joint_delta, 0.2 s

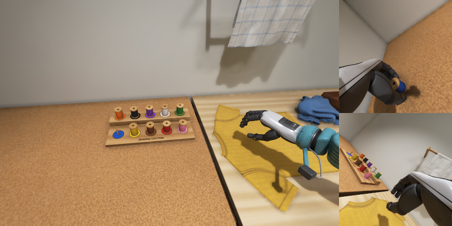R joints 108 82 -116 121 -20 -7 101, 545 -260 897, 49 33 -81, 67 46 59, 24, tips 15 27 124, 21 66 125, 4 66 125. L joints 78 98 -84 74 89 -37 16, 415 732 829, 0 0 -100, -81 -58 0, 45, tips 15 -17 124, 21 -76 126, 4 -76 125. Torso joints 197. Base. Head 0 40. Camera 202 0 1259, 76 0 -64, 0 -100 0

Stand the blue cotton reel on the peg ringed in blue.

R500500500500500500500501t500499500i500500500m500500500 L500500500500500500500478t500488500i500513500m500511501 B500500500
